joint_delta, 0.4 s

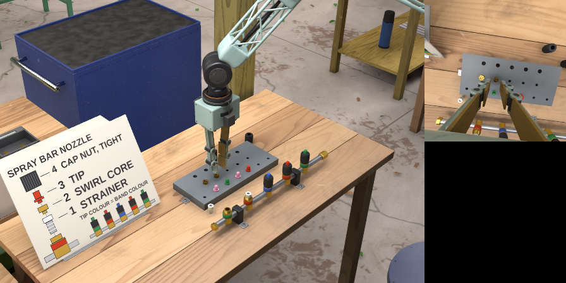R joints -7 58 82 1 40 50, 928 108 86, -2 1 -100, -69 -72 0, 30. Torso joints 249. Base. Camera 890 1667 1248, 3 -82 -57, -100 -4 0

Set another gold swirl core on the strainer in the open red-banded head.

R502509501491483506500 B500500500
